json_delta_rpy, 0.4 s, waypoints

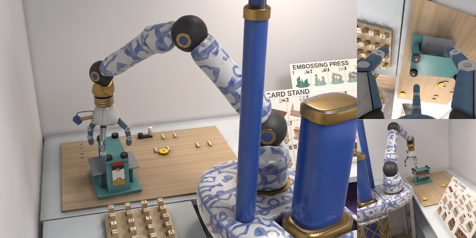R 434 336 195, 1 0 -100, 85 -53 1, 126, tips 0 -71 147, 61 35 147, -61 36 147. Base. Camera -883 790 935, 80 -43 -43, -48 -88 -1

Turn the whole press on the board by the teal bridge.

{"arm": {"position": {"x": 14.6, "y": -4.2, "z": -1.3}, "rotation": {"roll": -0.1, "pitch": 0.5, "yaw": 22.4}, "grip": 0.89, "thumb": {"thumb_x": 0.0, "thumb_y": -0.1, "thumb_z": 0.0}, "index": {"index_x": -0.1, "index_y": -0.3, "index_z": 0.2}, "middle": {"middle_x": -0.3, "middle_y": 0.3, "middle_z": -0.1}}, "base": {"forward": 0.0, "left": -0.1, "turn_left": 0.0}}
